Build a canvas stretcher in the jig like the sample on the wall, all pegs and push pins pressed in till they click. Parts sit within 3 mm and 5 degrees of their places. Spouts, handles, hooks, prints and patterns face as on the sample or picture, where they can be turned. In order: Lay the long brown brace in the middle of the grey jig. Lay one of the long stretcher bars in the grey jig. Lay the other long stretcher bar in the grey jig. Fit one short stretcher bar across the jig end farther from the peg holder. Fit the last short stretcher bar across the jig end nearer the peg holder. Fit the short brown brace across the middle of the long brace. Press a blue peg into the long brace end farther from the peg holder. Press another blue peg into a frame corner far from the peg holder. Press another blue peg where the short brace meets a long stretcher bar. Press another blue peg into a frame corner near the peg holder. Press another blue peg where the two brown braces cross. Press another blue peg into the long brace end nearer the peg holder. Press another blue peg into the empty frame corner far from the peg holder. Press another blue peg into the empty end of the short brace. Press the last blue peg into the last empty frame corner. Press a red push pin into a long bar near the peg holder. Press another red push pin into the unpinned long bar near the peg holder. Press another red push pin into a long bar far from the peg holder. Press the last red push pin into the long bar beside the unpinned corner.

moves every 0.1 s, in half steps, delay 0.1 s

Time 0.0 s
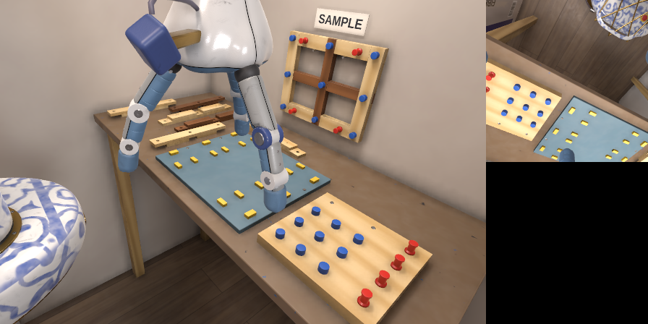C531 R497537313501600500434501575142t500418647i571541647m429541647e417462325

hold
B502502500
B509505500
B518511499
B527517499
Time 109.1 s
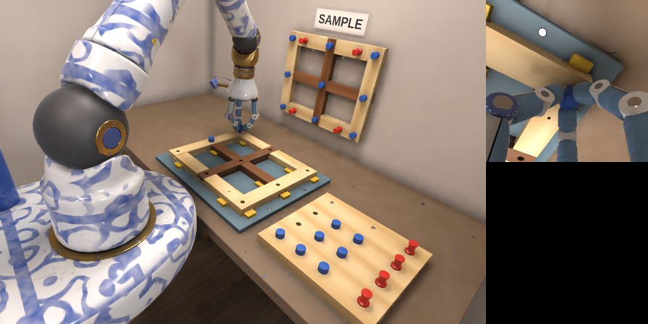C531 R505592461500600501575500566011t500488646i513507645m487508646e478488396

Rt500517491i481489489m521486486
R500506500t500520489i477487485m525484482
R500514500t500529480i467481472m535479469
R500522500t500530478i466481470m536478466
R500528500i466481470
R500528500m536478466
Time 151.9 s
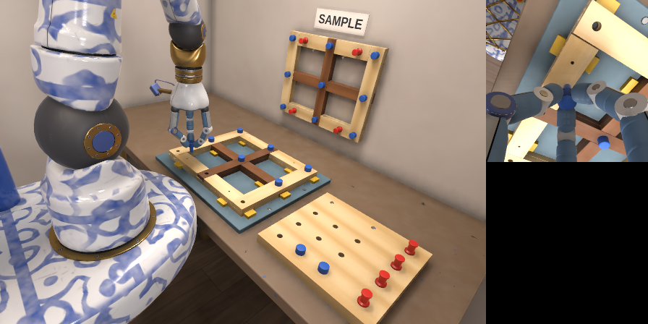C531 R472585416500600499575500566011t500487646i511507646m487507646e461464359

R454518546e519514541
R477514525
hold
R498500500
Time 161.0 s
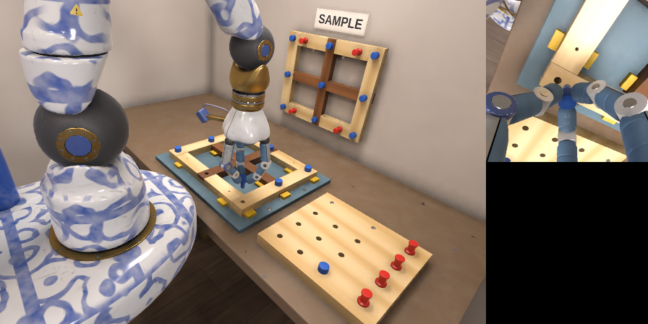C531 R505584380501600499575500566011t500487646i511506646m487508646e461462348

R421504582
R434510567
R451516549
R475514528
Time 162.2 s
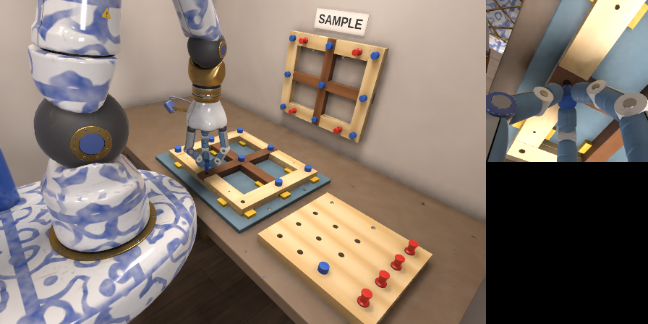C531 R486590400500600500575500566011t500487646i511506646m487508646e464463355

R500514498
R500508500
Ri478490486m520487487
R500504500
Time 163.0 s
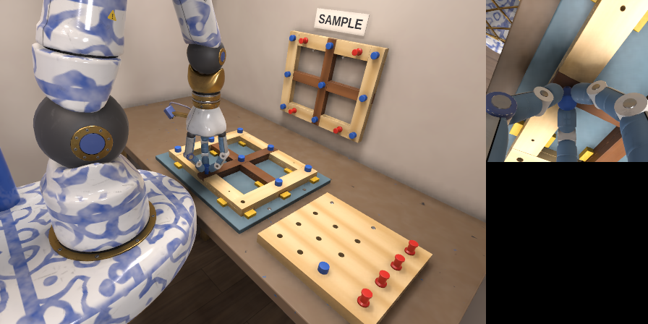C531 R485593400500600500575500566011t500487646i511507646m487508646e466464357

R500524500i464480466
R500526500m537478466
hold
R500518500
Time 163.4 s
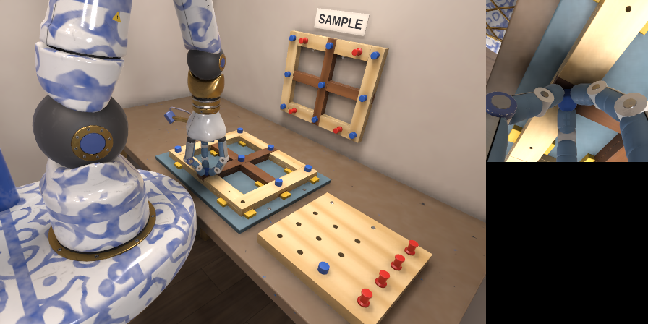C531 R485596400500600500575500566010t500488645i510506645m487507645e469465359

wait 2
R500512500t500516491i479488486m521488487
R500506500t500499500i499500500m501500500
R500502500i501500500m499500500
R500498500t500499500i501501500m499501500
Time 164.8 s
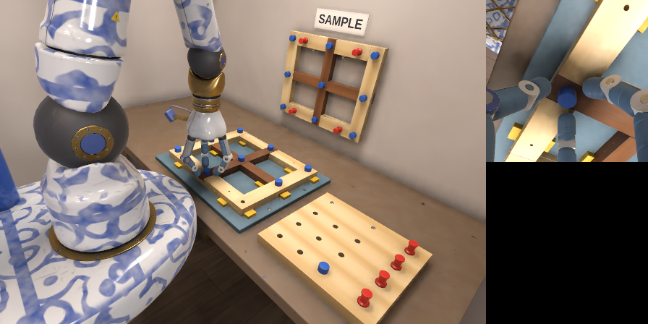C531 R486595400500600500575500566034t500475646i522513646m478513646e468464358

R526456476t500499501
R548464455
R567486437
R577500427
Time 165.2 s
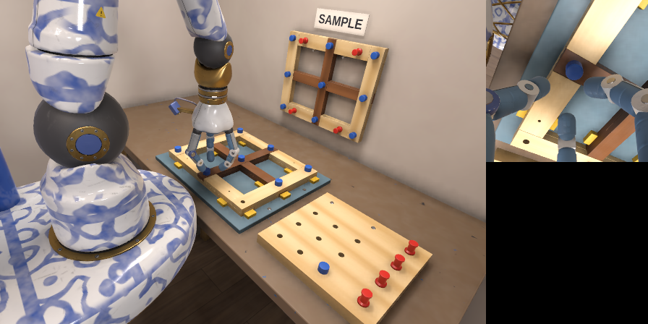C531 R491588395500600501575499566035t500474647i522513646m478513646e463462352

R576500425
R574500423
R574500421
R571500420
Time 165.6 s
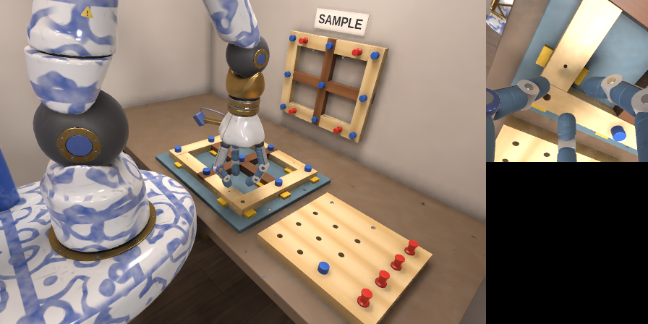C531 R507588380500600501575500566035t500474647i522513646m478513646e466463349

R571500420
R571502418
R569502418
R568500414e539510472
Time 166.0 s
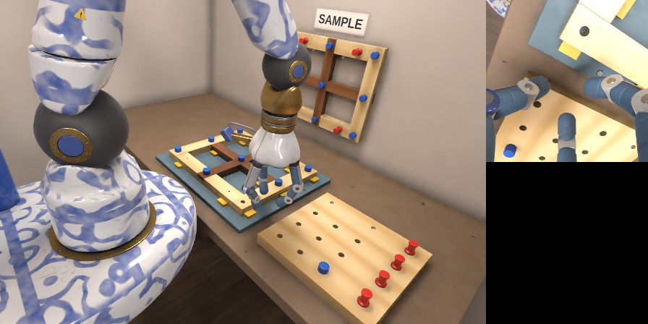C531 R521588364500600501575500566035t500474647i522513646m478513646e472464345

R566500415
R564502413
R559506418
R547516433
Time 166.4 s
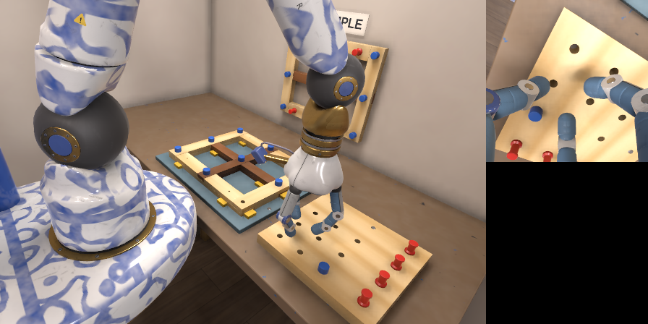C531 R535588346500600500575500566035t500474647i522513646m478513646e480466340

R531522453
R516518476
R505506493
hold
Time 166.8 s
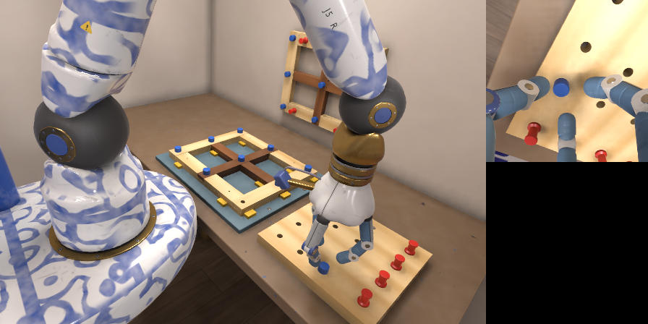C531 R542592335500600500575500566035t500474647i522513646m478513646e487469336

hold
R501522496t500504500i499499501m501499501
R500540490t500506500i497498501m503498501
R500534492t500506499i496497500m504498500
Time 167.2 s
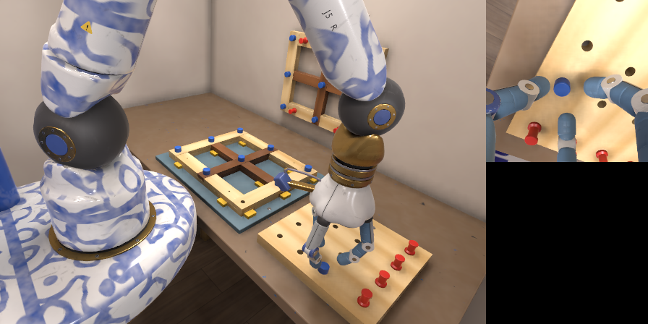C531 R542593335500600500575500566035t500475647i522513646m478513646e488470335

R499512496t500506500i495497500m505497500
Rt500505500i495497500m505497500
Rt500505500i495497500m505498500
R500500500t500505500i495497500m505497500
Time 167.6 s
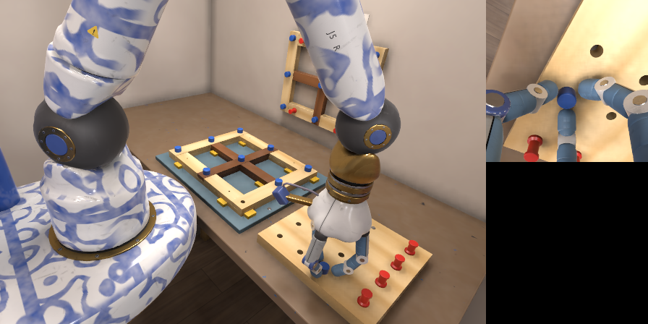C531 R542598334500600500575500566022t500483647i517510647m483510647e491471335

Rt500505500i495497500m505497500
Rt500501500i495497500m501499500
Rt500504498i494497497m506496497
Rt500511494i486492491m514492491
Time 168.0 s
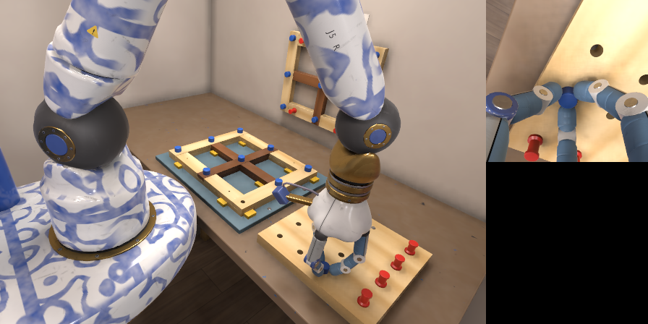C531 R542597334500600500575500566014t500486648i513508648m486508648e491471335

Rt500517490i480488485m522488485
Rt500518490i479488485m522488485
Ri480489486m521488486
Rt500516491
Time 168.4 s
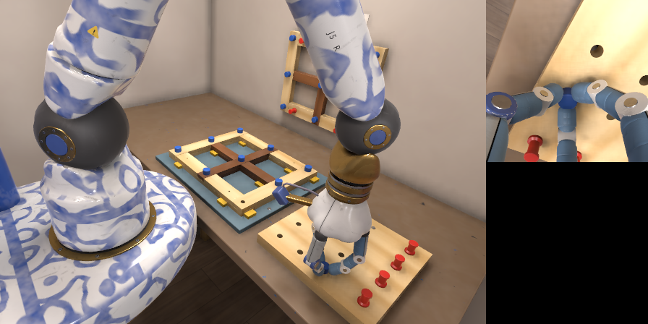C531 R542598334500600500575500566011t500487646i512506646m487507646e491471335

hold
hold
R500492500
R500480500
R500466500
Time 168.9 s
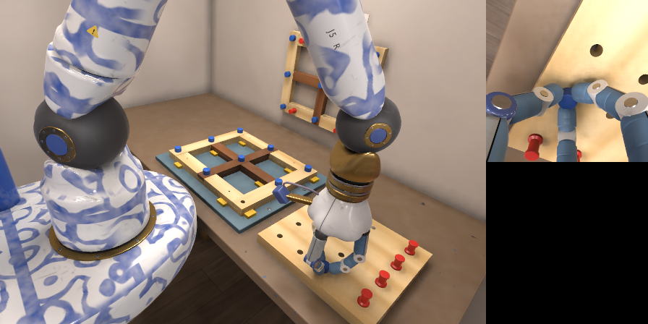C531 R542597334500600500575500566011t500487646i512507646m487507646e491471335

R498458502
R485450517
R469450537
R453468559
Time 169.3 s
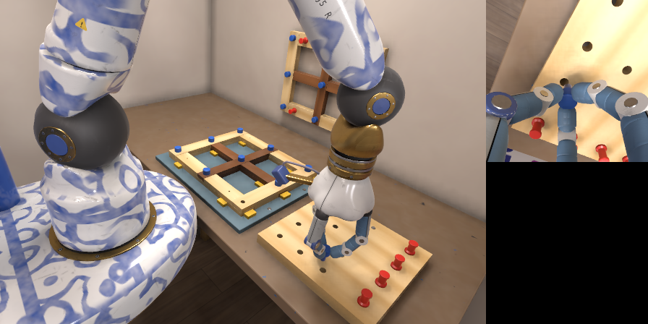C531 R540587336500600500575500566011t500487646i512507646m487507646e484468336

R441488571
R436498576
R433500579
R434502577
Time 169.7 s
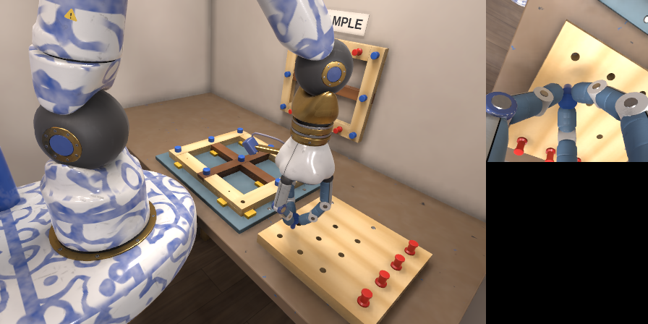C531 R528584351501600499575500566011t500487646i512507646m487507646e473464341

R434500577
R436500576
R438504574
R449512561
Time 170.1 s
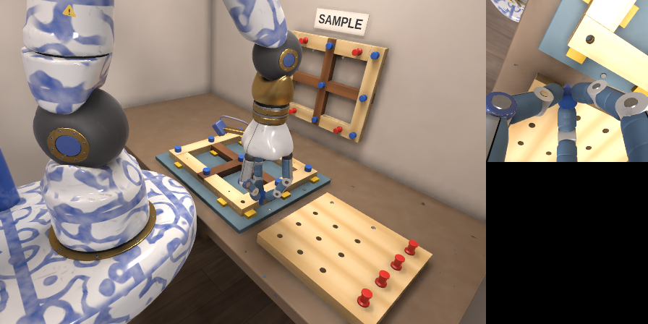C531 R515585367501600499575500566011t500487646i512506646m487507646e465462345

R466516544
R482512522
hold
hold
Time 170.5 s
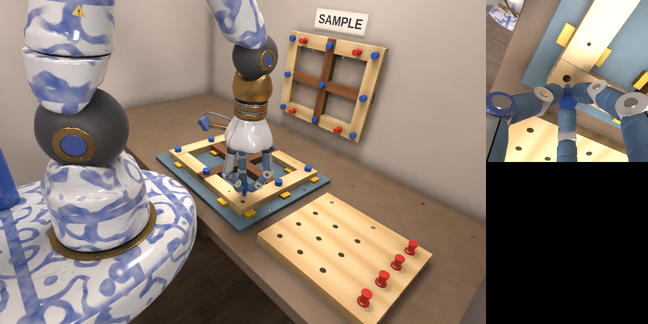C531 R508587375500600500575500566011t500487646i512506646m487507646e464462347

hold
hold
hold
R500508500
R500518498
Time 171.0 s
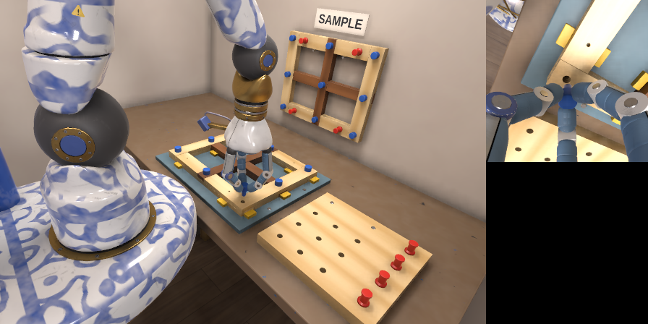C531 R508587375500600500575500566011t500487646i512506646m487507646e464462347

R500522498
R498518498
R498516500i480490487m521487486
R500514500
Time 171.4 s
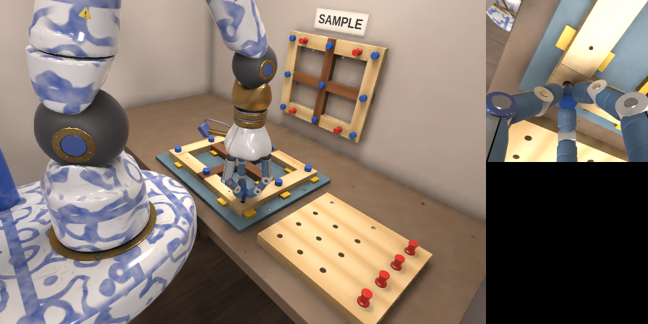C531 R508591374500600500575500566011t500487646i512506646m487507646e468463348

R500510500
hold
hold
hold
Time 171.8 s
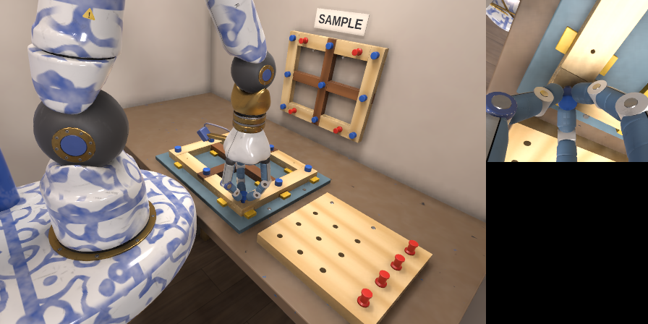C531 R508593374500600500575500566011t500488646i512507646m487507646e470463348

R500512500t500524485i471484478m530482476
R500522500t500530479i465480469m536478467
R500526500i465480468m537478466
R500526500
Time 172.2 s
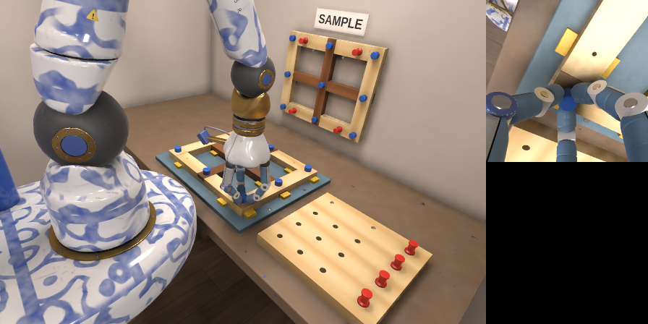C531 R508595374500600500575500566010t500488645i511507646m487507646e471464349

Rt500529479i465479467m537479466
R500518500
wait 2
R500512500t500516491i480488486m521488486
R500506500t500500501i499500500m501500500
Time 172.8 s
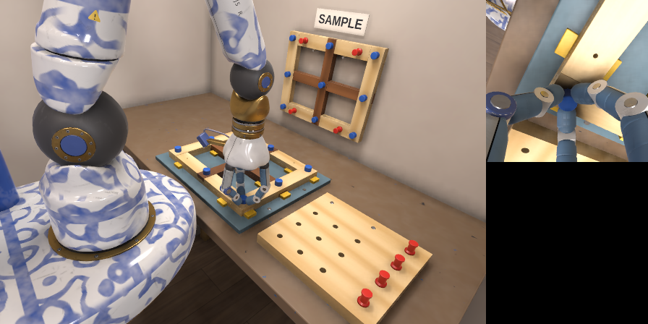C531 R508596374501600500575499566010t500488645i511506645m487507645e473464349

R500500500t500499500i501500500m499500500
R500498500t500499500i501500500m499500500
R500496500t500498499i501500499m499500499
R500494500t500498499i501501499m499501499
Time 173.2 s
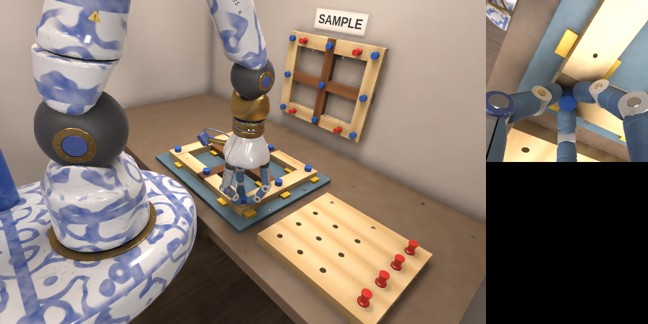C531 R508595374500600500575500566015t500486646i513508646m485508646e472464349

Rt500490500i508505500m493504500
Rt500490501i508505501m492505501
Ri507504501m494504501
Rm498502501
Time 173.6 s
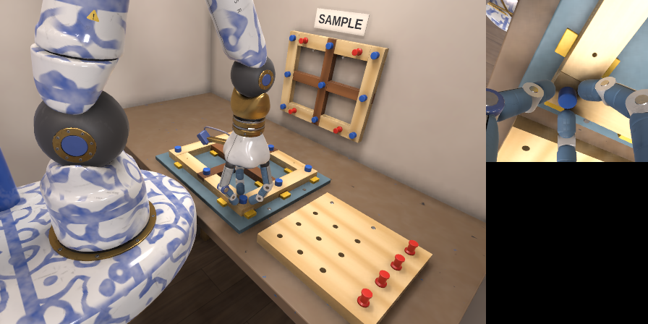C531 R508595374500600500575500566029t500477646i519511646m480511646e471464349

R502496500
R505470495t500499500
R513446485
R533452461
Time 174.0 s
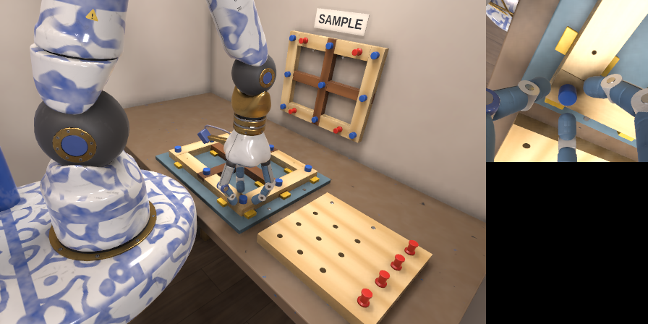C531 R508592374500600500575500566035t500475646i522513646m477513647e469463348

R555476438
R568494423
R569498420
R569500418
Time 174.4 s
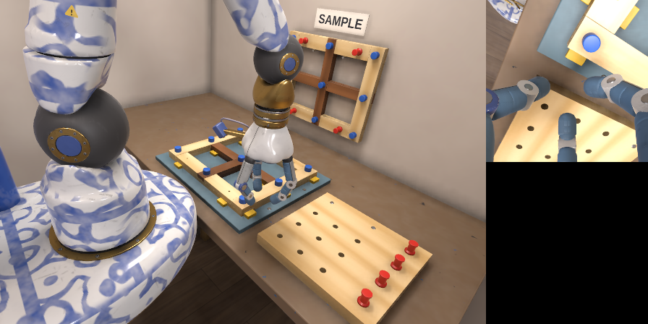C531 R518586363500600501575500566036t500474646i522513646m477513647e467462344

R569502418
R571502418
R569500420e548518468
R569500420e548520466
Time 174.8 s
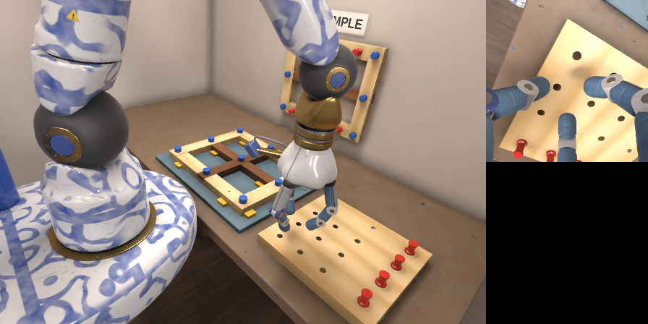C531 R532586346500600501575500566036t500474646i522513646m477513647e476465341

R571502418
R569504420
R566508423
R551518440
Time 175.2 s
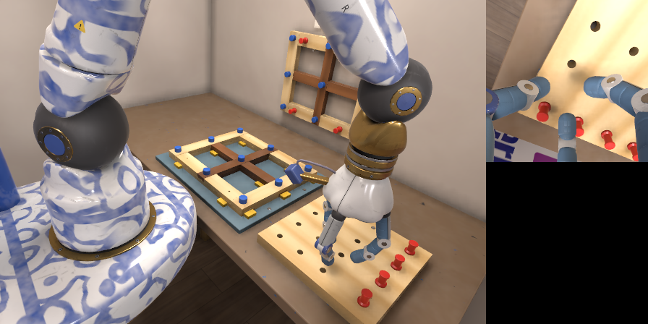C531 R547586329499600500575500566036t500474646i522513646m477513647e486469333

R535524462
R517518482
R505508493
R500502500500500500500
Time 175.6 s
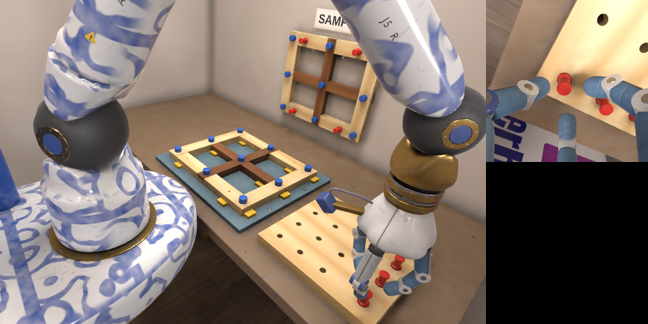C531 R555590320500600500575500566036t500474646i522513646m477513647e494474329

R500500500
hold
R498500500t500502501i498499501m503498500
R498512500t500504501i496498501m505497500
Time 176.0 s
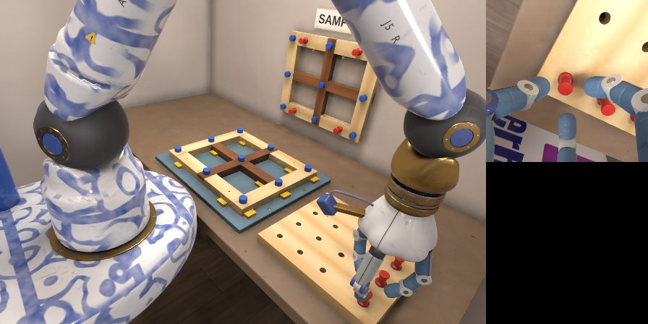C531 R555590320500600500575500566036t500474646i522513646m477513647e494474329

R498526498t500505500i496498500
R498534498t500506500i495497500m505497500
R500530500t500506500i495497500m505497500
R500518500t500505500i495497500m505497500
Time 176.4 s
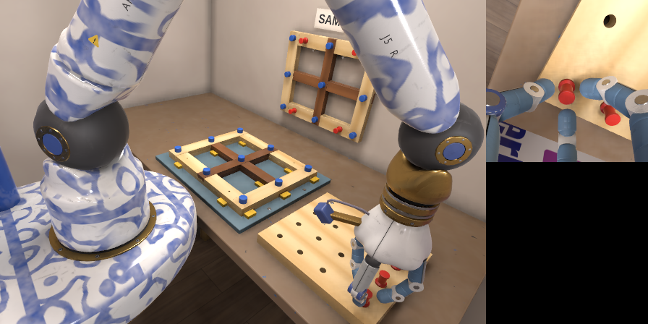C531 R554594319500600500575500566025t500479647i518511647m482510647e496475328

R500506500t500506500i495497500m505497500
Rt500506500i495497500m505497500
Rt500506500i495497500m505497500
Ri494497499m503498499
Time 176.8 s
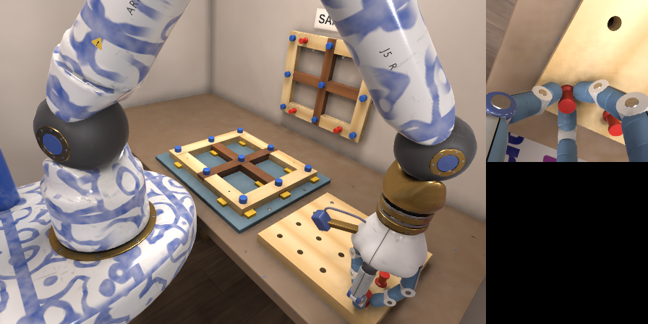C531 R554597319500600500575500566011t500487647i512507647m488507647e498476328

Rt500504498i496497497m505497497
Rt500509495i489493493m512493493
Rt500512493i486491490m516491490
Rm515491491
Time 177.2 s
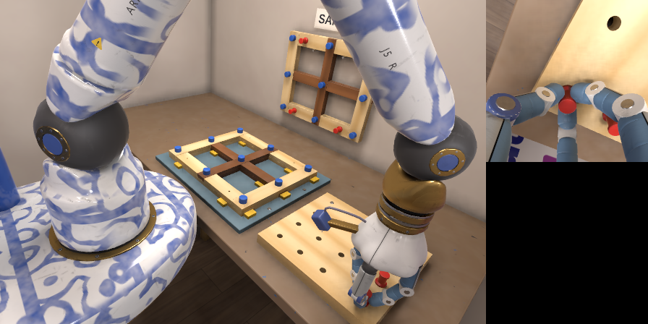C531 R554597319500600500575500566008t500489647i510506647m489507647e498476328

Ri486492492
hold
hold
R500490500
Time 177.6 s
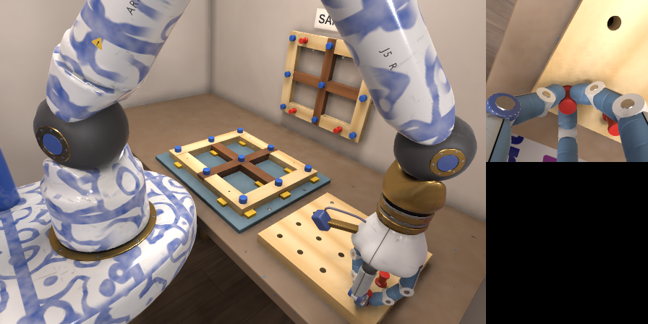C531 R554597319500600500575500566007t500489646i510506647m490507647e498476328

R500480500
R500468500
R496458503
R482450520
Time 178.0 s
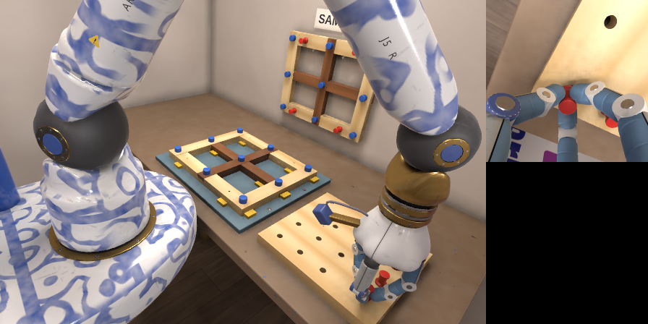C531 R554593319500600500575500566007t500489646i510506647m490507647e496475328

R464448542
R446466566
R433486579t500512494i485491491m516489490
R426498587t500514493i483490489m517488488
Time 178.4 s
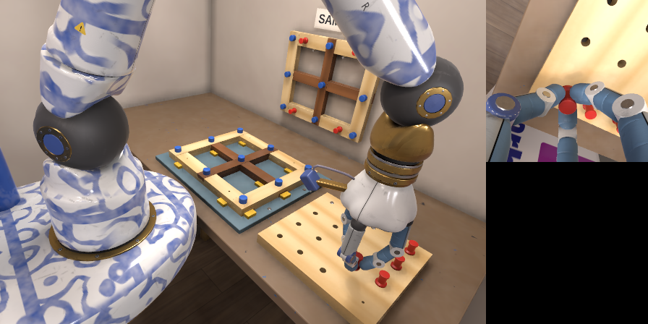C531 R548584327500600500575500566007t500489646i510506647m490507647e485469333

R426500587t500515492i481489488m519487487
R424500587
R426500587
R426500587
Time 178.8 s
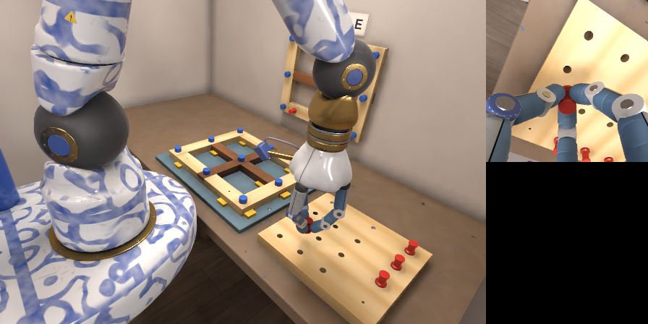C531 R532584345500600500575500566006t500489647i510506646m490506647e474464340

R426500587
R426500587
R426500589
R426502589
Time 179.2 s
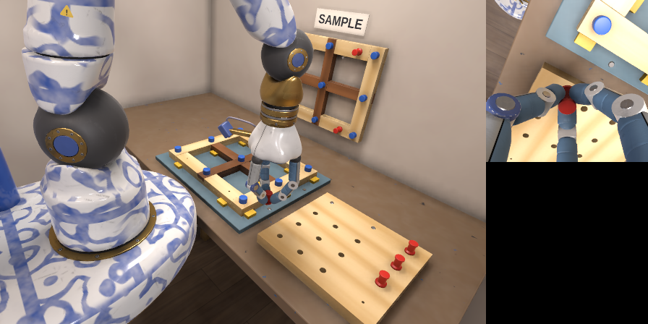C531 R517584363500600500575500566006t500489647i510506646m490506647e464462344

R430508584
R446520566
R463528547
R482522524
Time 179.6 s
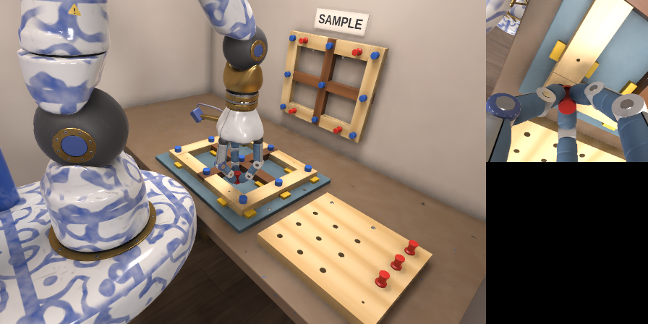C531 R503585380500600500575500566006t500489647i510506646m490506647e460462347

hold
R500502500500500500500t500511494i487493492m514491491
hold
hold
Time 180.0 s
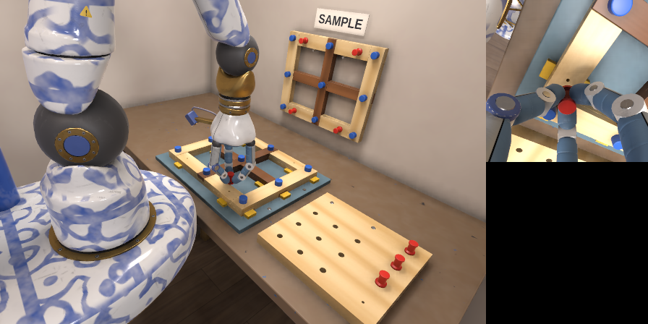C531 R501588383500600500575500566006t500489647i510506646m490506647e463462349

R498506502
R496516503
R498520502
R500516500
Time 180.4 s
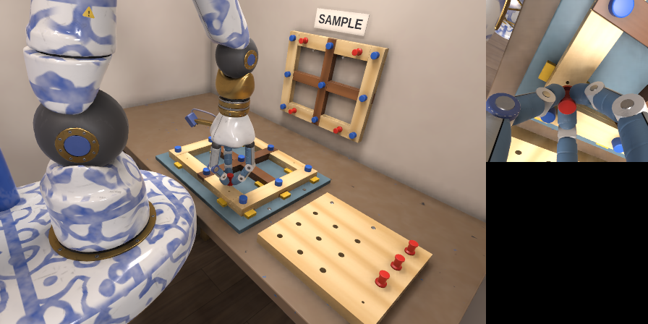C531 R500590383500600500575500566007t500489647i510506647m490506647e465462349

R500514500
R500514500
hold
Rt500513493i485492491m515489490
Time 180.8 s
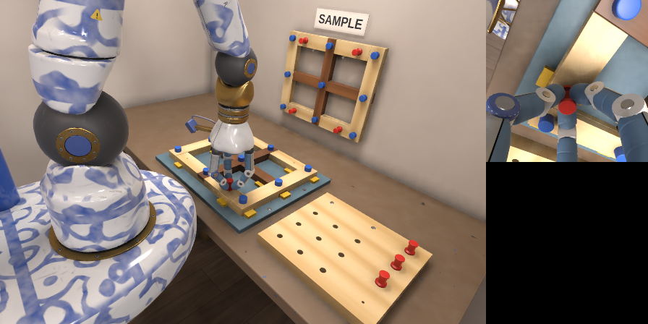C531 R500593383500600500575500566006t500489646i510506646m490506647e468463351

Rt500514493i484491490m517488489
Rt500515491i482490488m519487487
R500504500
R500510500t500515492
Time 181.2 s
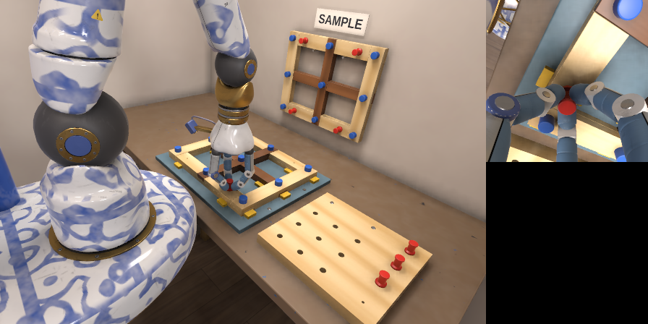C531 R500593383500600500575500566006t500489646i510506646m490506646e468463351

R500516500
R500522500
R498524500
Ri482489488m519489487
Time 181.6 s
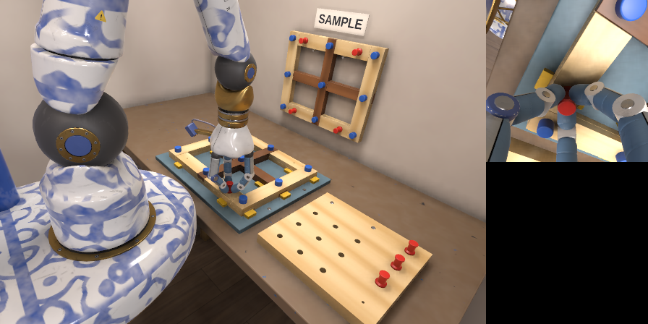C531 R500595383500600500575500566006t500489646i509505646m490505646e470464351

hold
R500516500
hold
Rt500511494i486492492m515492492
R500510500t500504498i495497498m505497498
R500504500t500499500i501500500m499500500
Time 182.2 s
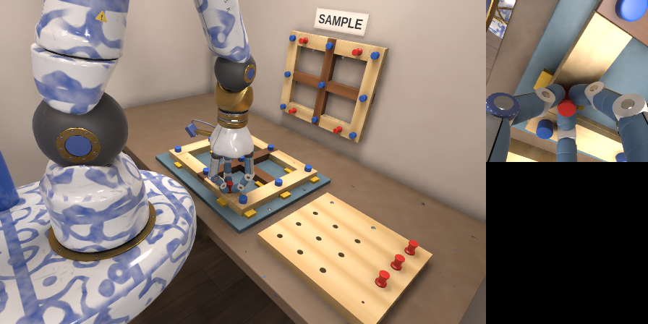C531 R500595383500600500575500566006t500489646i509506645m490506646e471464352

R500500500t500499500i501501500m499501500
R500498498t500499500i501501500m499501500
R500494498t500498500i502501500m499501500
R500494500t500494500i505503500m495503500
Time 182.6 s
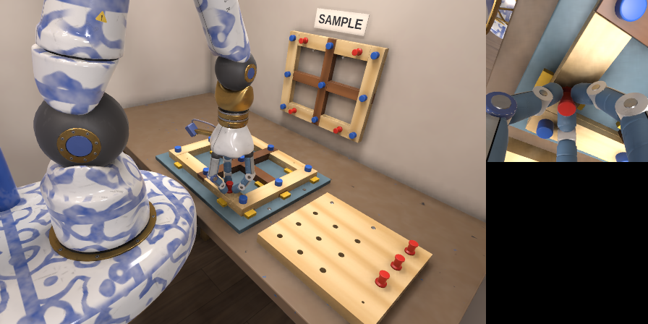C531 R500595383500600500575500566011t500487646i511507646m487507646e470464351

Rt500489500i510506500m490506500
Rt500490500i510505500m491505500
hold
Rt500497500
